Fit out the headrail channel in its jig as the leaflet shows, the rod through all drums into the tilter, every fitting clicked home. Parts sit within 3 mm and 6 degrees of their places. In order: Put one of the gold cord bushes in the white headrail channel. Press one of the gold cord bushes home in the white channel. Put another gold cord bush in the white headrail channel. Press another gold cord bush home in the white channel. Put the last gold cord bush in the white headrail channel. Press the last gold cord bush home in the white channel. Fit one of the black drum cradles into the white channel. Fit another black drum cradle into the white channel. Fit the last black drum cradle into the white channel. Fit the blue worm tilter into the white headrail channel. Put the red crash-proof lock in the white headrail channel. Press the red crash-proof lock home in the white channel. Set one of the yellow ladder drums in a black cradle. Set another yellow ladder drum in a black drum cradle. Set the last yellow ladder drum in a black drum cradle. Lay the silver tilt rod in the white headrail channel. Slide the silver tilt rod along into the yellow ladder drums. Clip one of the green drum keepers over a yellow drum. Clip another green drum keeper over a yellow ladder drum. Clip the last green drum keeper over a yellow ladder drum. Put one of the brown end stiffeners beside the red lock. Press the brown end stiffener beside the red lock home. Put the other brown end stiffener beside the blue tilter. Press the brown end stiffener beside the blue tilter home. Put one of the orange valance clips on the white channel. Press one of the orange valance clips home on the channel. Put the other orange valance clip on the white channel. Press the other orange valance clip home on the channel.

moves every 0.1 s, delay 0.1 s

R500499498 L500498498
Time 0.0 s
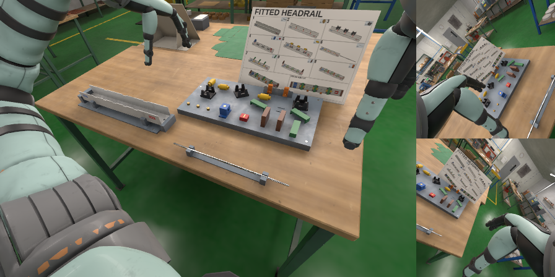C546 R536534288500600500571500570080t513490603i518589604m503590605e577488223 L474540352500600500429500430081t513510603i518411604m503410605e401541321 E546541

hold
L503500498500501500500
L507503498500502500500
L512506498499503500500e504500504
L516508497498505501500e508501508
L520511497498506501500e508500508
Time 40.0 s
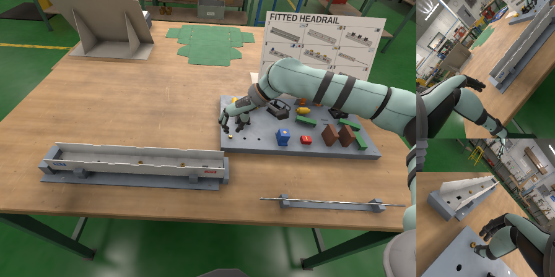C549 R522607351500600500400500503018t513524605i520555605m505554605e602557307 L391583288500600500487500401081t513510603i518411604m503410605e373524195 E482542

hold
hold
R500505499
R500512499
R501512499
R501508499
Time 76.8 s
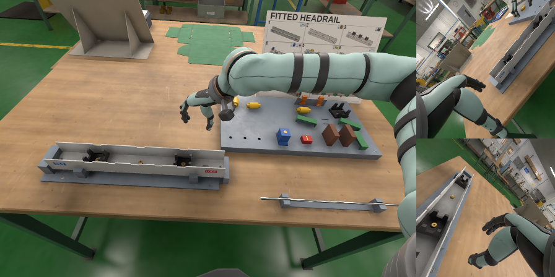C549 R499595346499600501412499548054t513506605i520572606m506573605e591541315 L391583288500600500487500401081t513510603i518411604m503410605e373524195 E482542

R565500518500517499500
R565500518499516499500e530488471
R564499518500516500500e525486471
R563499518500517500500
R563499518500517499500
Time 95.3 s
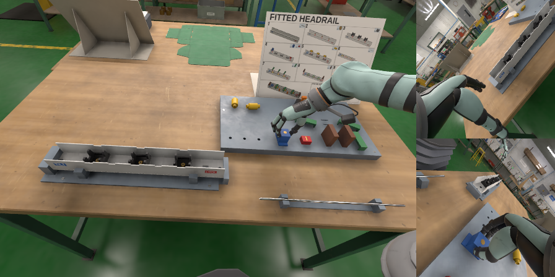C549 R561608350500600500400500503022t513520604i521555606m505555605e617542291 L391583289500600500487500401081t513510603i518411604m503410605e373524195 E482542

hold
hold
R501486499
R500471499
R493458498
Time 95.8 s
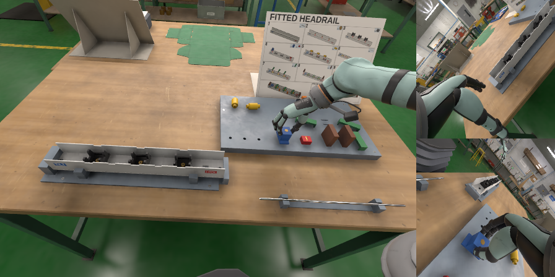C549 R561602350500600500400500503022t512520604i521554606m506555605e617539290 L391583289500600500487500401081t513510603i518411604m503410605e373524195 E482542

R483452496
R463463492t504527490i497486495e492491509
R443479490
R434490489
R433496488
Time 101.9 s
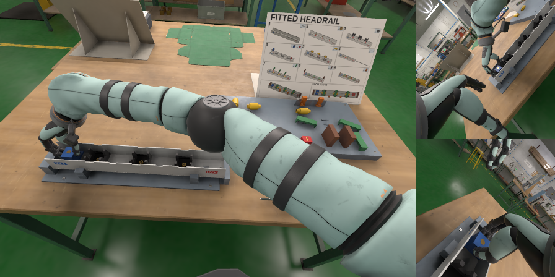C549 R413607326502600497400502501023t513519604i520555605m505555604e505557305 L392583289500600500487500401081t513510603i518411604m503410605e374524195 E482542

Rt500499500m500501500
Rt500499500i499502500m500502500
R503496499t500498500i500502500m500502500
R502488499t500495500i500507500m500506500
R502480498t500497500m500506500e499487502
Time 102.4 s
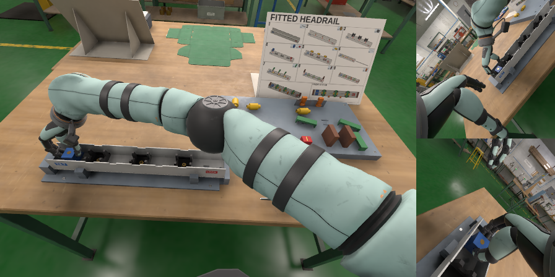C549 R413606326502600497400502501029t513517604i520558606m506558605e505556306 L392584289500600500487500401081t513510603i518411604m503410605e374524195 E482542

R502474498
R502473499
R502482499t500501500
Rm500500501
hold
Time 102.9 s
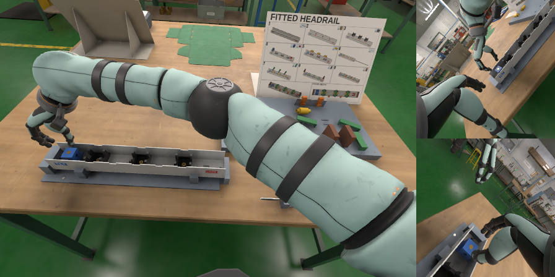C549 R413595326502600497400502501036t513514604i520564606m506564605e506549307 L392583288500600500487500401081t513510603i518411604m503410605e374524195 E482542

hold
R502498499t500499500i500501500m500499500
Rt500494501i499508501m499492496
Rt499485501i496517501m499481483
Rt500479500i494520499m499476467
Rt500481498i495516497m500483464
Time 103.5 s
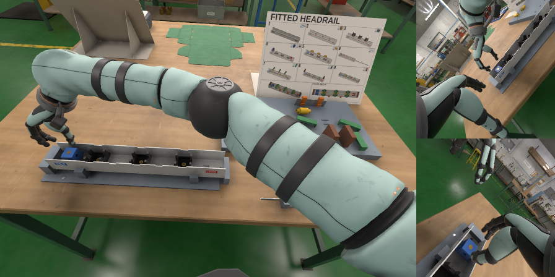C549 R413595326502600497400502501045t512505606i517577607m505548594e506549307 L392583288500600500487500401081t513510603i518411604m503410605e374524195 E482542

Rm500494478
Ri498504498m501498492
Rm501499496
hold
B500497500
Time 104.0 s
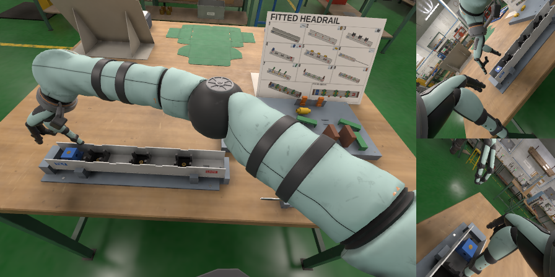C549 R413595326502600497400502501058t513490603i513586605m505536564e506549307 L392583288500600500487500401081t513510603i518411604m503410605e374524195 E482542

B498487500
B496473500
B495461500
B493451500
B492444500
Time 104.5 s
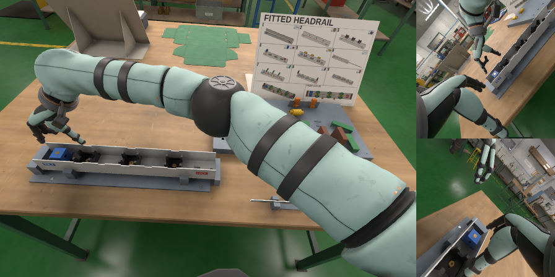C549 R415596326502600497400502501058t513490603i513585605m505536563e512549309 L393583289500600500487500401081t513510603i518411604m503410605e378524196 E482542

B492442501
B492444501
B493449500
B494458500
B496469500
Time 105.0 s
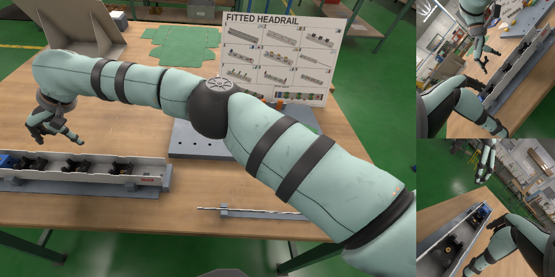C549 R413595326502600497400502501058t513490603i513585605m505536563e506549307 L391583288500600500487500401081t513510603i518411604m503410605e374524195 E482542

B498482500
hold
hold
hold
hold
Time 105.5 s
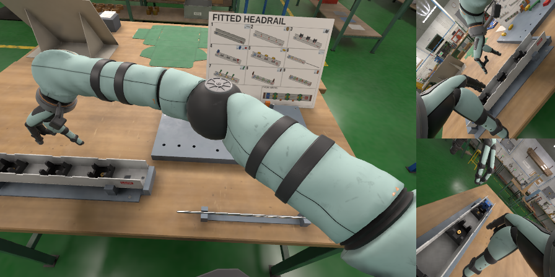C549 R413596326502600497400502501058t513490603i513585605m505536563e505549306 L391584288500600500487500401081t513510603i518411604m503410605e374524195 E482542

hold
hold
hold
hold
hold
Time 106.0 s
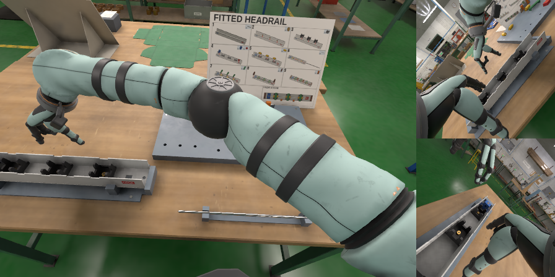C549 R413595326502600497400502501058t513490603i513585605m505536563e505549307 L392583288500600500487500401081t513510603i518411604m503410605e373524195 E482542

hold
R516498501t500504501i500495500
R532498503t500510501i500489500
R545498505t500513501i500490500
R555498505t500512500i500494499
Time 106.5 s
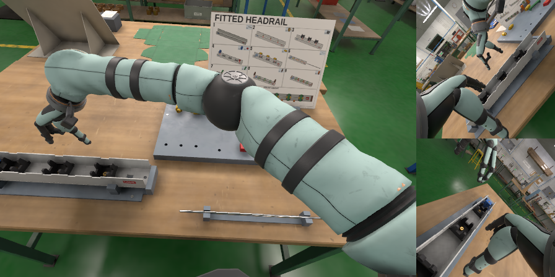C549 R422595327502600497400502501047t513497605i513576607m505536563e520549316 L392583289500600500487500401081t513510603i518411604m503410605e374524195 E482542

R560498505500500500500t500511500i500493499e559495523
R562499506t500511500i500490500e560495517
R564499506499501500500t500503500i500498500
R565499506t501512499i501490499m500500498
R564499506500500499500t500501500i500497500m500501500
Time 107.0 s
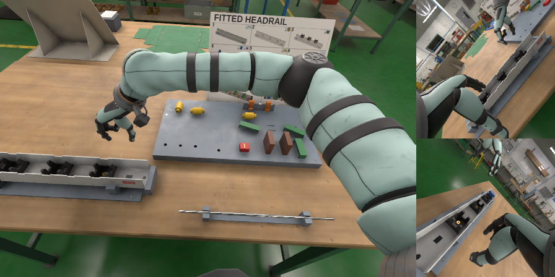C549 R451595330500600498400500502028t513511605i513567606m505536563e547547324 L392583288500600500487500401081t513510603i518411604m503410605e374524195 E482542

R564499507500500499500t500503500
R564499507t500506499i500493499m499500500
R564499506t500501500i499500500m499500500
R563499506500501499500i500502500
R563498507m500500501
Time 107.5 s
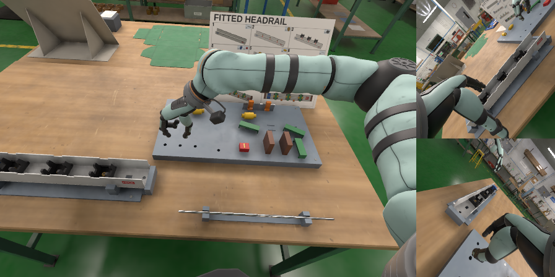C549 R490595335500600500400500503019t513517604i513561605m505537562e587546317 L391583288500600500487500401081t513510603i518411604m503410605e373524195 E482542

R563498507e547490472
R562499506499500500500
R555500505
R547502505
R536505504500500499500
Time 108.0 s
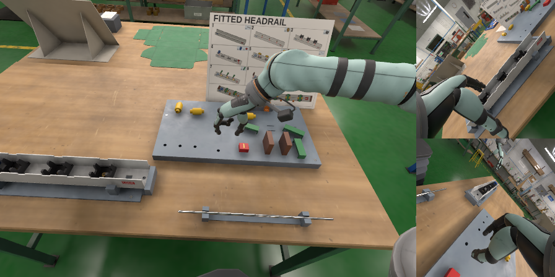C549 R521596339500600500400500504022t513515605i513563605m505537563e608542302 L391584289500600500487500401081t513510603i518411604m503410605e373524195 E482542

R525506502
R513503501
R504500500500500500500
R501499499
hold
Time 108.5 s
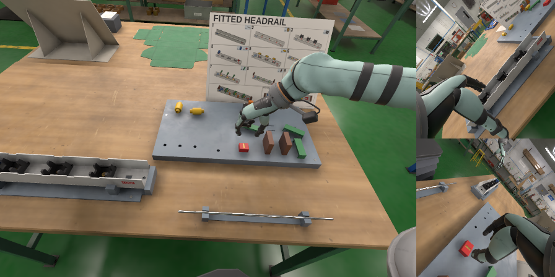C549 R531598340500600500400500504022t513515605i513563605m505537563e611541299 L391584289500600500487500401081t513510603i518411604m503410605e373524195 E482542

hold
hold
R500499499
R499499499
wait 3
R501506499
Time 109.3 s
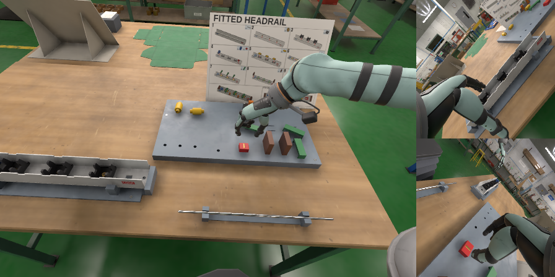C549 R530598340500600500400500504022t513515605i513563605m505537563e611541299 L391584289500600500487500401081t513510603i518411604m503410605e373524195 E482542

R501515500
R500519500
R500520499
R500518499
R500515499
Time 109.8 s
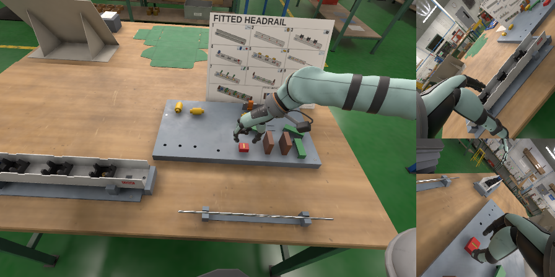C549 R530608340500600499400500504022t513515605i513563605m505537563e610546300 L391584289500600500487500401081t513510603i518411604m503410605e373524195 E482542

R501510499
R501506499
R500503499
hold
hold
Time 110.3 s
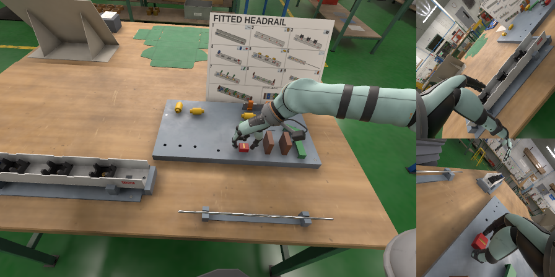C549 R530613340500600500400500504022t513515605i513563605m505537563e610548301 L391584289500600500487500401081t513510603i518411604m503410605e373524195 E482542

Rt500504500i500497500
Rt500506500i500495500
hold
Rt500505500i500495500
Rt500504500i500495500
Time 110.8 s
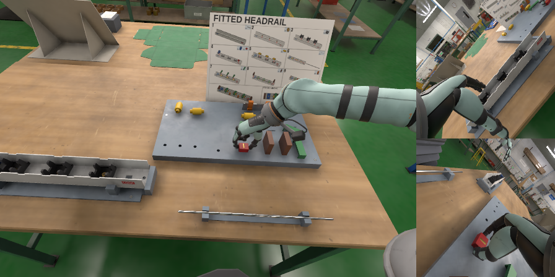C549 R530613340500600500400500504014t513521605i513559606m505537563e610548301 L391584289500600500487500401081t513510603i518411604m503410605e373524195 E482542

Rt500502499i500498499
Rt500506498i500494498m500500498
R501499499t500511497i501489497m500500497
Rt501512497i502488497
Rm500500497
R500499499i501489497
Rm500500497
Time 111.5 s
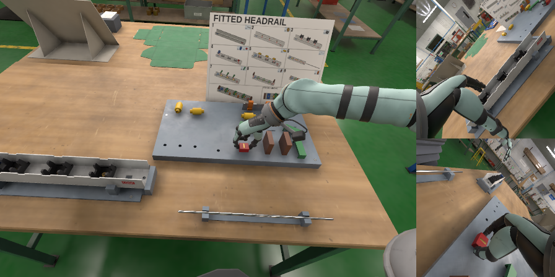C549 R530613340500600500400500504012t513522604i513558605m505537559e610548300 L391584289500600500487500401081t513510603i518411604m503410605e373524195 E482542

hold
hold
R500486499m500500498
R499472499
R493462496m500500498
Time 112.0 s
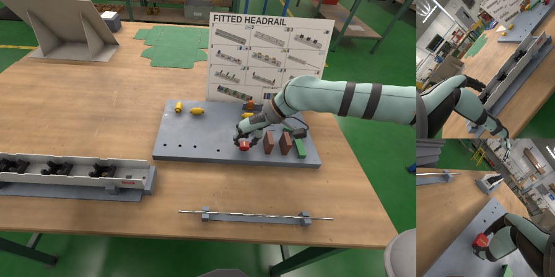C549 R530607340500600500400500504013t513522604i512557605m505537555e610546300 L391584289500600500487500401081t513510603i518411604m503410605e373524195 E482542

R482456493e494483505
R463467487m500501498e483488516
R446482482e473501526
R439491479e464506531
R438497478e458506531
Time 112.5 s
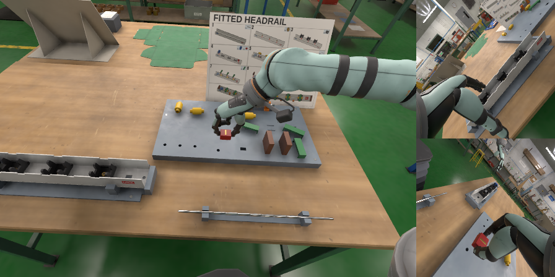C549 R508593333501600500400501504013t513522604i512557605m505538553e599542310 L391583289500600500487500401081t513510603i518411604m503410605e373524195 E482542

R437498477
R437498477
R438499477
R438499478
R438501478
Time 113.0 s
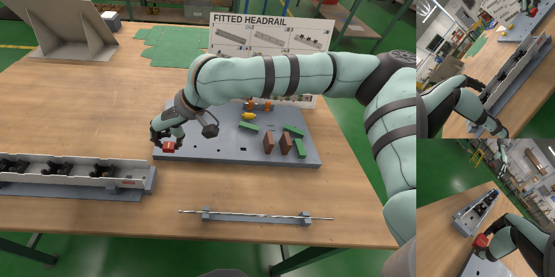C549 R472593321501600499400501504013t513522604i512557605m505538553e568544323 L391583289500600500487500401081t513510603i518411604m503410605e373524195 E482542

R442506480
R458517485
R476528490
R491530495
R499525499
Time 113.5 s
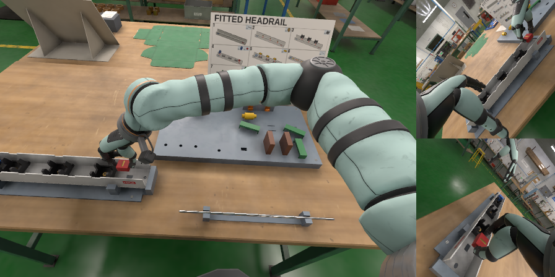C549 R453604314501600499400501504013t513522604i512557605m505538553e548551325 L392584289500600500487500401081t513510603i518411604m503410605e374524195 E482542

R502514500
hold
hold
hold
R501501499500499501500
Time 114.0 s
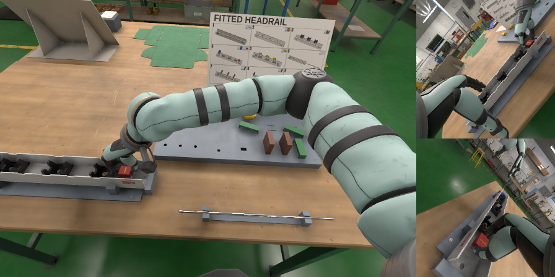C549 R452608314500600500400500504013t513522604i512557605m505538553e548554324 L391584289500600500487500401081t513510603i518411604m503410605e373524195 E482542

R502504499
R502505500501499501500
R502506499
R501506499500500500500
R501505499
